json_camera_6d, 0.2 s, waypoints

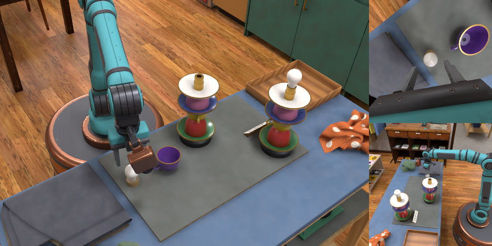R -160 106 1219, -2 74 67, 94 -21 26, 66. Camera 1022, 3 -74 -67
{"arm": {"position": [-0.160, 0.106, 1.219], "rotation": [-0.334, -0.641, 0.691, 0.942, -0.208, 0.262], "gripper": 0.066}}

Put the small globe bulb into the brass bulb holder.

{"arm": {"position": [-0.160, 0.121, 1.234], "rotation": [-0.334, -0.641, 0.691, 0.942, -0.209, 0.262], "gripper": 0.066}}
